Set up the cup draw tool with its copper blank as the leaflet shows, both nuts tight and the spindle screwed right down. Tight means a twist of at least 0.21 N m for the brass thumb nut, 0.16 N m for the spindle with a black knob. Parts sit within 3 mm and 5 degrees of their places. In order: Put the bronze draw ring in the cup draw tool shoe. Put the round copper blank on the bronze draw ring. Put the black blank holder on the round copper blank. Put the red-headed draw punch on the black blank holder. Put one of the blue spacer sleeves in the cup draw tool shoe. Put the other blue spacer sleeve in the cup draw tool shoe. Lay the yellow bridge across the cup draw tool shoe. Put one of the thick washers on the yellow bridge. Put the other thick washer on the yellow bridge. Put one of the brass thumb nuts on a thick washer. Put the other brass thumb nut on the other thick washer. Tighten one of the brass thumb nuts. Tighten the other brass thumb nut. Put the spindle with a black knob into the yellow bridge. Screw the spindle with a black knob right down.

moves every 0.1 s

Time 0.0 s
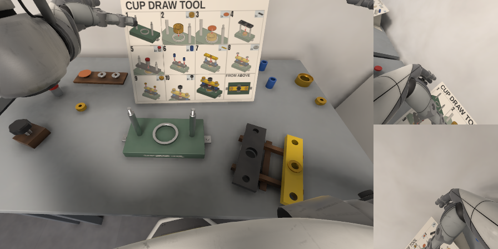C554 R590527345408501538538505592104t509490633i525612635m507613635r489613631e644597255 L461537348560520578580497439104t509510633i525388635m506387635r489387631e368530285

R499499499 L499499499
R499498499 L499498499
R499494498e500496501 L499495498e500496500
R499490498e500491500 L499490498e500492500
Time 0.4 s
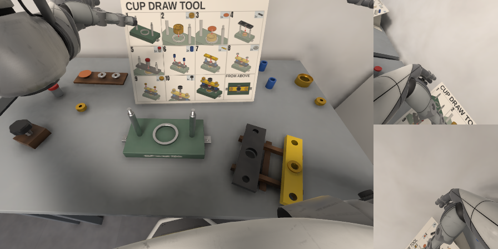C554 R590527345408501538538505592104t509490633i525612635m507613635r489613631e644597255 L461536348560520578580497439104t509510633i525388635m506387635r489387631e368530285

R499486498e500487500 L499486498e500487501
R499482499e500483500 L499483499e500484501
R499478499e500479501 L499479499e500480501
R499474499e501476502 L499474499e500477500
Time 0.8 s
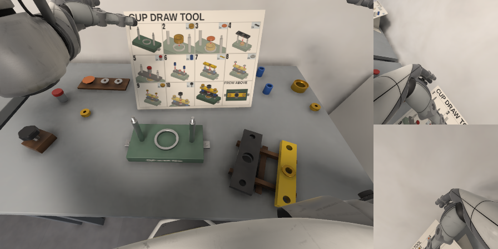C554 R590527345408501538538505592104t509490633i525612635m507613635r489613631e644598255 L461536348560520578580497439104t509510633i525388635m506387635r489387631e368531285

R499471498e502473503 L499471498e500475499
R500473498e501475502 L500474498e500477500
R500476498e501477501 L500476498e500479501
R499479499e500479501 L499479499e500481500
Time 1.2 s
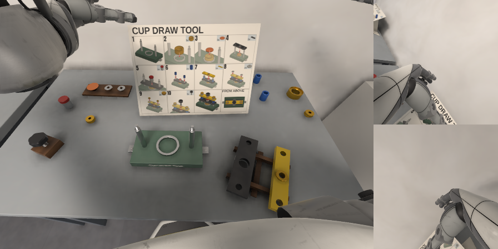C554 R590525345408501538538505592104t509490633i525612635m507613635r489613631e645596256 L461534347560520578579497439104t509510633i525388635m506387635r489387631e368530285

R499478499e500479501 L499479499e500480500
R499479498e499480501 L499480499e500480500
R499478498e500479501 L499479498e500480500
R499478499e500479501 L499479498e500481500
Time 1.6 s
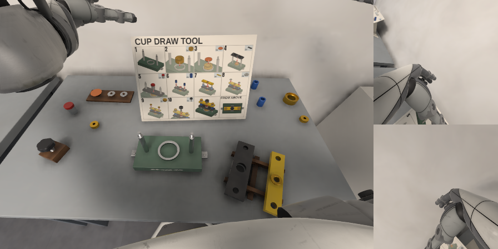C554 R590525345408501538538505592104t509490633i525612635m507613635r489613631e645596256 L461535347560520578580497439104t509510633i525388635m506387635r489387631e368530285

R499478499e500479501 L499479499e500481501
R499480498e499480500 L499480499e500481501
R499478498e500479500 L499478498e500479500
R499477498e500478501 L499478498e500479500
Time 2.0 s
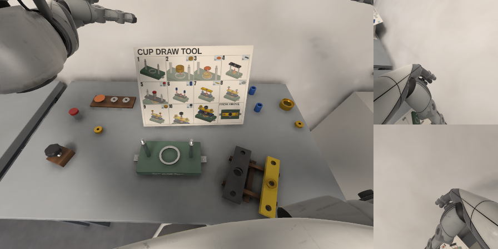C554 R590525345408501538538505592104t509490633i525612635m507613635r489613631e645597256 L461535347560520578580497439104t509510633i525388635m506387635r489387631e368530285

R499476498e500478501 L499477498e500479500
R499478499e500479501 L499478499e500480501
R499479499e500479501 L499479499e500480501
R499478499e500479501 L499479499e500480500
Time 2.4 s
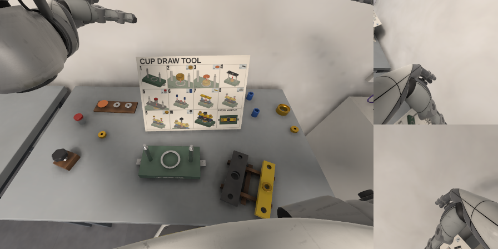C554 R590525345408501538538505592104t509490633i525612635m507613635r489613631e645596256 L461535348560520578580497439104t509510633i525388635m506387635r489387631e368530285

R499477498e500478501 L499477498e500479500
R499477498e500478501 L499476498e500479500
R499479498e499480500 L499479498e500481501
R499477498e500478501 L499478498e500479500
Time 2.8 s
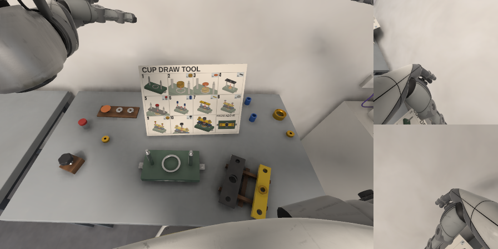C554 R590525345408501538538505592104t509490633i525612635m507613635r489613631e645597256 L461535348560520578580497439104t509510633i525388635m506387635r489387631e368530285

R498477498e500478501 L499478498e500479500
R499478498e500479501 L499478499e500480500
R499479499e500480501 L499479499e500481501
R499478499e500479501 L499479498e500480500
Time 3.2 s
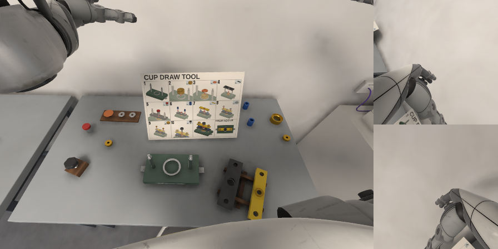C554 R590525345408501538538505592104t509490633i525612635m507613635r489613631e645596256 L461535348560520578580497439104t509510633i525388635m506387635r489387631e368530285

R499477498e500478501 L499478498e500480500
R499479498e499480500 L499480498e500481501
R499483498e498483498 L499484498e500483501
R499488498e498488499 L499488498e500487501
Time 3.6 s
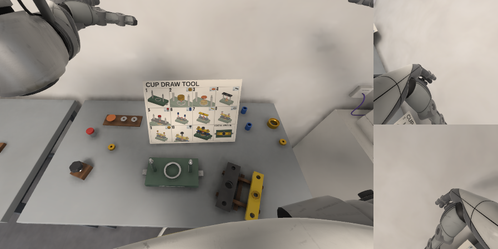C554 R590526345408501538538505592104t509490633i525612635m507613635r489613631e644596255 L461536347560520578580497439104t509510633i525388635m506387635r489387631e368530285

R499493498e499493500 L499492499e499493501
L499496499
hold
hold
hold
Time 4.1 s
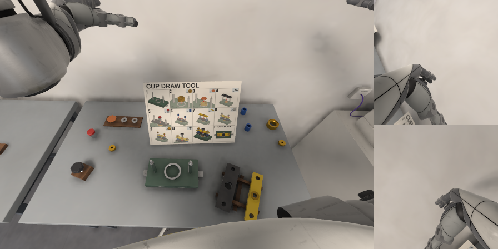C554 R590527345408501538538505592104t509490633i525612635m507613635r489613631e644597255 L461537348560520578579497439104t509510633i525388635m506387635r489387631e368530285

B498499498
B490495490
B477488478
B463481465
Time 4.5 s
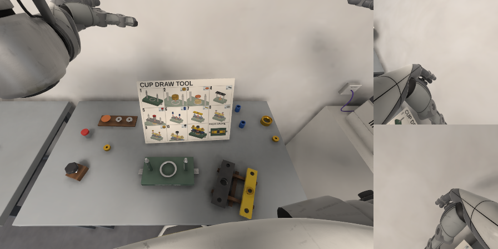C554 R590527344408502538538505592104t509490633i525612635m507613635r489613631e645597255 L462537347560520577579496439104t509510633i525388635m506387635r489387631e368530283

R507498492 B454477456
B449475452
B451476454
B459479461
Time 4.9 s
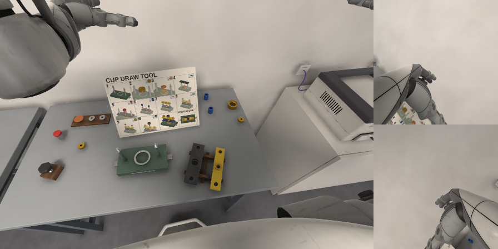C553 R590527344408500538538505592104t509490633i525612635m507613635r489613631e640597260 L461536347560520578579497439104t509510633i525388635m506387635r489387631e364530287

B471485472
B485492485
hold
hold
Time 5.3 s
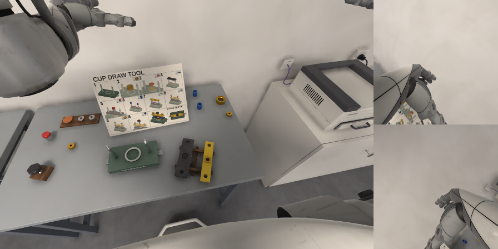C554 R589527345408501538538505592104t509490633i525612635m507613635r489613631e644596256 L460537348560520578580497440104t509510633i525388635m506387635r489387631e367530285

hold
hold
hold
hold
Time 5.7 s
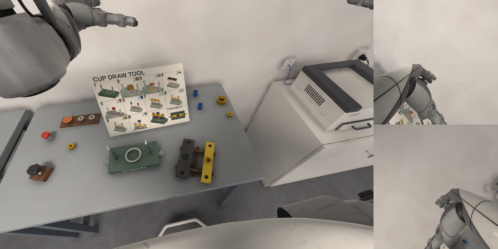C554 R590527344408501538538505592104t509490633i525612635m507613635r489613631e644597254 L461537347560520577579497439104t509510633i525388635m506387635r489387631e368530285

hold
hold
hold
hold
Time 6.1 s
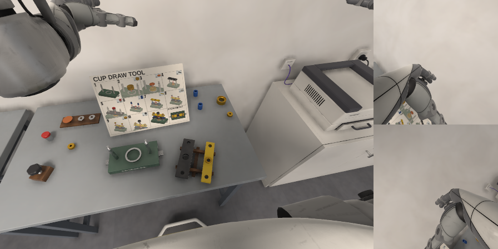C554 R590527345408501538538505592104t509490633i525612635m507613635r489613631e644597255 L461537348560520578580497440104t509510633i525388635m506387635r489387631e368530285

L500499497
L500504497498501498500
L499514498493502494500
L498526497488503489500e492512493
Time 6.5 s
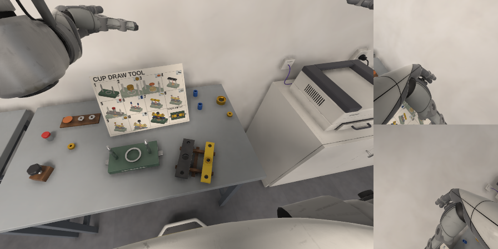C554 R590527345408501538538505592104t509490633i525612635m507613635r489613631e644597255 L461541347562522575578488439104t509510633i525388635m506387635r489387631e367532285

L497538494482503484500e489514489
L497547490476503477500e486518484
L499552485471501470500e483523481
L500553478466499463500e482528476
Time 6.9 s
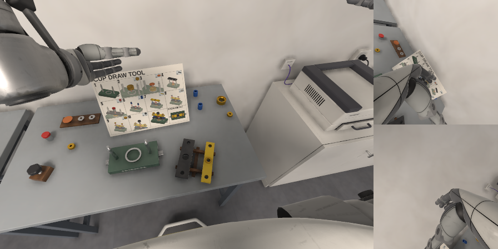C554 R590527345408501538538505592104t509490633i525612635m507613635r489613631e644597255 L462561343572522565563441450104t509510633i525388635m506387635r489387631e362539279

L501551473461495457500e480530471
L500543471457490450500e480528465
L498534473454483445500e479527460
L493523479452476441500e481525456
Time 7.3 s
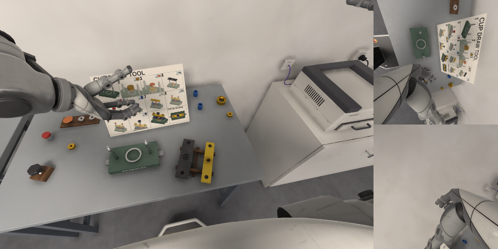C554 R590527345408501538538505592104t509490633i525612635m507613635r489613631e644597255 L462578332570509570502401511104t509510633i525388635m506387635r489387631e354552265

L485515490451469439500e482522453
L473510503451462438500e486518453
L458509516452456438500e488514452
L441515524454450440500
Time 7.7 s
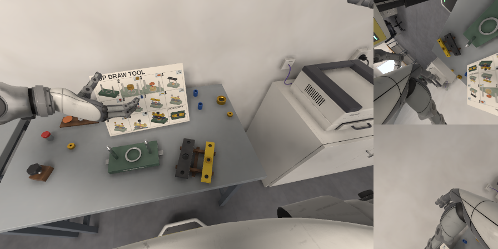C554 R590526345408501538538505592104t509490633i525612635m507613635r489613631e644597255 L447582336531522592415464538104t509510633i525388635m506387635r489387631e348557246

L424524528458446444500
L410535525462444448500
L401545517467443453500
L397552505472443459500
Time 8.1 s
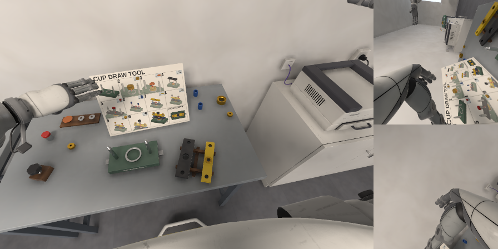C554 R590526345408501538538505592104t509490633i525612635m507613635r489613631e645597255 L408600345491565576415535460104t509510633i525388635m506387635r489387631e346558228

L398555492476445466500
L403554480480448473500
L414549472484454480500
L429541469487461486500
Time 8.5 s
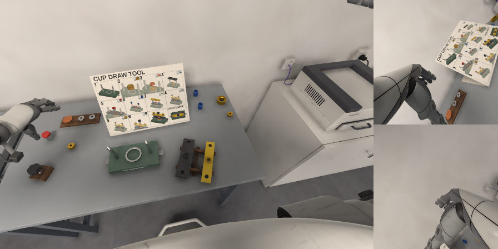C554 R590526345408501538538505592104t509490633i525612635m507613635r489613631e645597255 L374620338480587546471539413104t509510633i525388635m506387635r489387631e346554217

L445531471490470491500
L462520476494479495500
L479511485497487498500
hold
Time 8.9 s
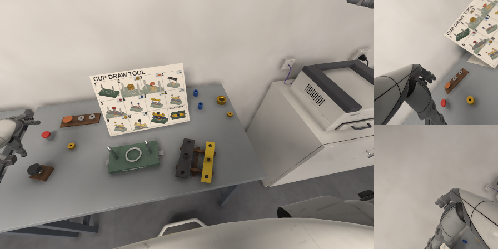C554 R590526345408501538538505592104t509490633i525612635m507613635r489613631e645597256 L356631327477593529506531405104t509510633i525388635m506387635r489387631e346552214

L499500498
hold
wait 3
L501498499
L501498498
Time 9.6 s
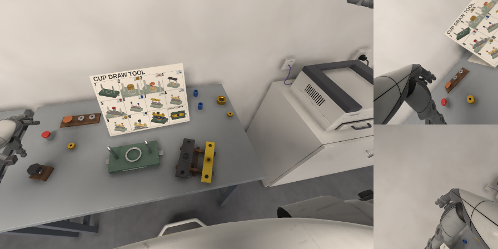C554 R590526345408501538538505592104t509490633i525612635m507613635r489613631e645596256 L356630327477593529505531405104t509510633i525388635m506387635r489387631e346552214

hold
hold
L500499499
R499499499500500501500
R497498500499498504500
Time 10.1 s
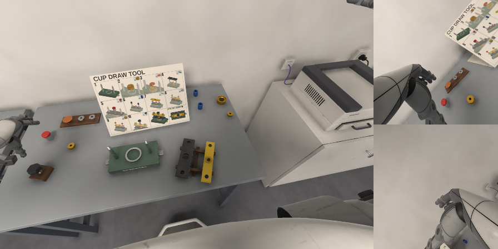C554 R590526345408500538538505592104t509490633i525612635m507613635r489613631e645597256 L356630327477593529505531405104t509510633i525388635m506387635r489387631e346551214

R492496502497496509500e499500505
R487493505494493516500e499498508
R482490507491490523500e498500512
R479489510488487530500e496501517
